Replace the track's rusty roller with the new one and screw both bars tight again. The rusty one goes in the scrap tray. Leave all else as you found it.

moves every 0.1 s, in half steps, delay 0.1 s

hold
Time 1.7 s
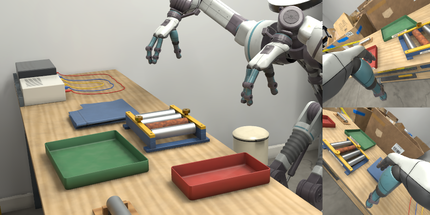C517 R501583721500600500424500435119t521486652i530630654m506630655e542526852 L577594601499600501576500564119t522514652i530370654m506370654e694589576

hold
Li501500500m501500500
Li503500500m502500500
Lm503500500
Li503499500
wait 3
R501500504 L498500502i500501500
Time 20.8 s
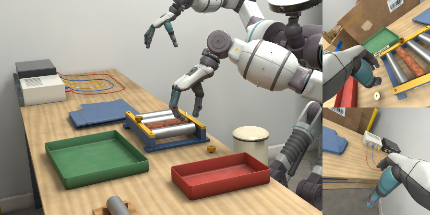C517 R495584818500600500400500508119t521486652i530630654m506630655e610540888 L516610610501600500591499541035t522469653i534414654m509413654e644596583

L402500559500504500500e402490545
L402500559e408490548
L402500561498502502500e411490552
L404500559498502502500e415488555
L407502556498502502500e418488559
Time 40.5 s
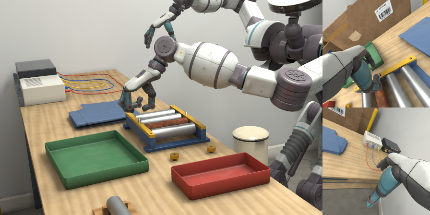C517 R495583818500600500400500508119t521486652i530630654m506630655e611540888 L474617635500600500593500537016t524468633i526417635m508446593e604594607

hold
hold
hold
L500514498
L500526498
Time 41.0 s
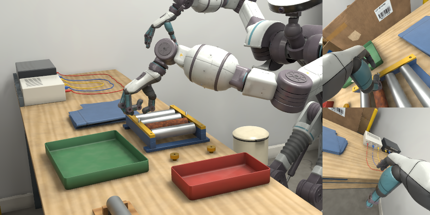C517 R495583818500600500400500508119t521486652i530630654m506630655e611540888 L474618636500600500593500537016t524467634i526417635m508446593e604595607

L500534500
L500532500t500498500i500502500
L500532500t500495500i501505500e508512497
L500526500t500491500i501508500
L500514500
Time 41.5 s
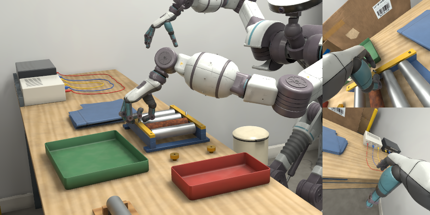C517 R495583818500600500400500508119t521486652i530630654m506630655e611540888 L474627635500600500593500537011t524464633i526420635m508446593e605599607

L500506500t500496498i500504498m500500499
Lt501490494i502510494m500500496
Lt503482489i504518489
Lt503481489i504519489m500500496
Lt503478489i504521489m500500496
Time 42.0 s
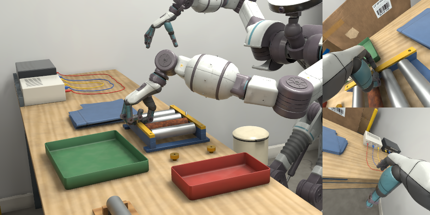C517 R495583818500600500400500508119t521486652i530630654m506630655e611540888 L474628635500600500593500538003t525458632i527425634m508446590e605600607

Lt502478489i503522489m500500496
L500500500i505522488m500500496
Lm500500496
Lt503480489i504519489m500500496
L500498500t502482490i503517490m500500496
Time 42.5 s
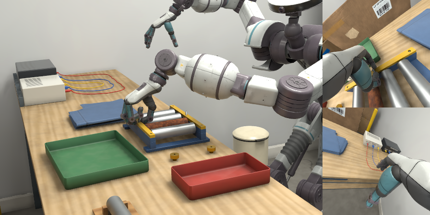C517 R495583818500600500400500508119t521486652i530630654m506630655e611540888 L474628635500600500593500537002t524458633i527426635m509445583e605600607

L500482500t502483491i503516491
L500460500t502484492m500499498
L500446500t502485492i503515491m500499498
L500446502i503515492
L500456514
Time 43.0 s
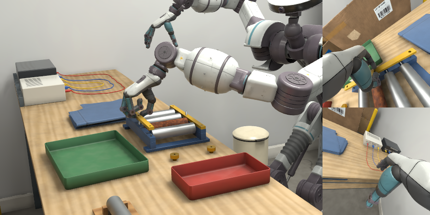C517 R495583818500600500400500508119t521486652i530630654m506630655e610540888 L474620635500600500593500537003t524458633i527426635m509445579e604597607

L501464532t502486493i503514492e489476508
L502480564e484484515
L504492592500500500500e477492522
L505500611
L503498613
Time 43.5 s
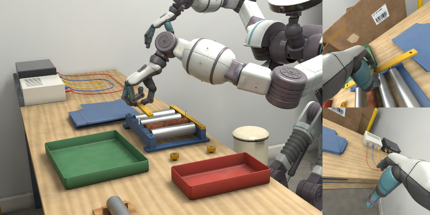C517 R495584818500600500400500508119t521486652i530630654m506630655e611540888 L475614651500600500593500537003t524458633i527426635m509444578e600592610

L503498615
L505500613e464498542
L505500613e464494544
L505498613e463496548
L503498615e461488552
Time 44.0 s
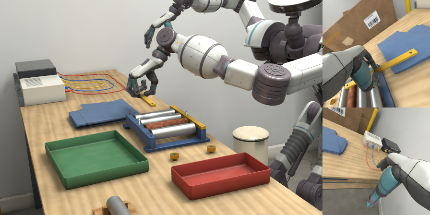C517 R495583818500600500400500508119t521486652i530630654m506630655e610540888 L476614681500600500593500537003t524458633i527426635m509444578e590592621

L503498613500502500500e463456548
L505498613e468422543
L507502610e474402544
L506520604e475414550
L504544590e477460548
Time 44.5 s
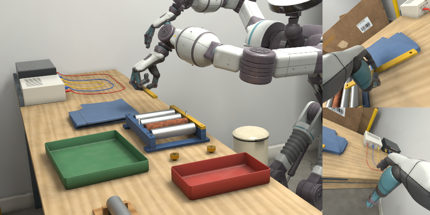C517 R495583818500600500400500508119t521486652i530630654m506630655e610540888 L477615711500600499593501537003t524458633i527426635m509444578e581578634

L501578559e482518531
L500594526e492546511
L501592506e496552501
L502572502e500558498
L502548502
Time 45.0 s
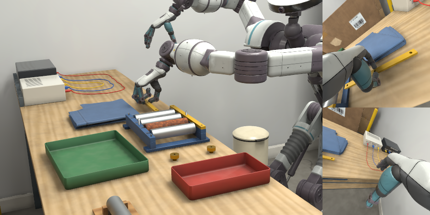C517 R495584818500600500400500508119t521486652i530630654m506630655e610540888 L478636722500600500593500537003t524458633i527426635m509444578e577580642

L500530502t502490495i502511494
L500518500t501496498i501504498
Lt500501500i500499500
L500502498
Lt500501500
Lt500501500i500499500
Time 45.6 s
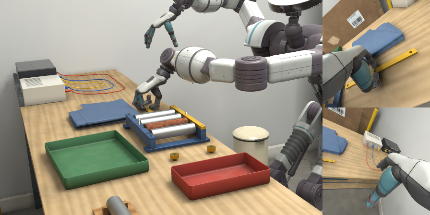C517 R495583818500600500400500508119t521486652i530630654m506630655e611540888 L478642722500600500593500537005t524460633i527424635m509444578e577587642

Lt500503500i500497500
Lt500508501i499492500m500501504
Lt500510502i498492500m500500507
Lt500505500m500500507
Lm500500508
L500496500t500499499m500500507
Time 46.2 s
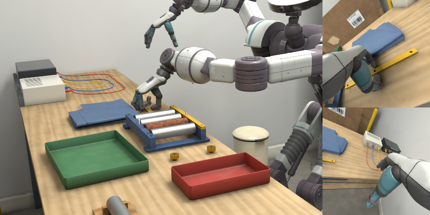C517 R495583818500600500400500508119t521486652i530630654m506630655e610540888 L478642722500600500593500537018t524469634i526416635m509445584e577587641

L500480500i499499500m500501506
L500458500
L500430500i500501500m500500502
L500410500e502442500
L505400491e507408495
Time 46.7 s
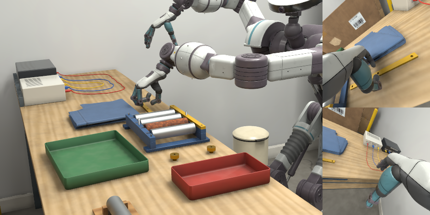C517 R495584818500600500400500508119t521486652i530630654m506630655e610540888 L478633722500600500593500537017t524468633i525415635m509446592e577583641

L511400480e518406483
L526418456e532420461
L538442432e547430438
L548472414e555476421
L553490409e558506414
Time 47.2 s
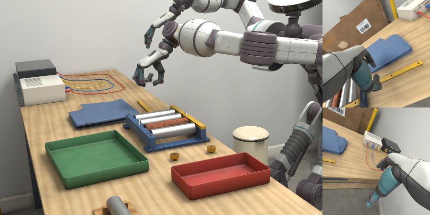C517 R495584818500600500400500508119t521486652i530630654m506630655e611540888 L483611714499600499593501537016t524468633i525416635m509445593e583562634

L553502407e560516416
L553502407502498498500e563510422
L553502409e569506423
L553502409
L553500407
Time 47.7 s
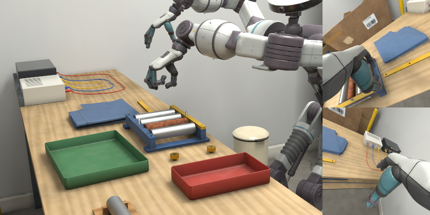C517 R495584818500600500400500508119t521486652i530630654m506630655e611541888 L497610689499600501593500537016t524468633i525416635m509445593e600563612

L553500407e579508433
L553500407e580506439
L553500411e579506446
L548506418e577510450
L540508429
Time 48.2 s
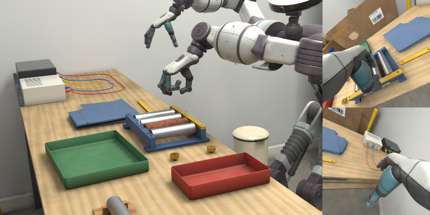C517 R495583818500600500400500508119t521486652i530630654m506630655e611540888 L509610667499600500593501537016t524468633i525416635m509445593e621566595

L527520451
L516534473
L506536489
L501532496
L500520500
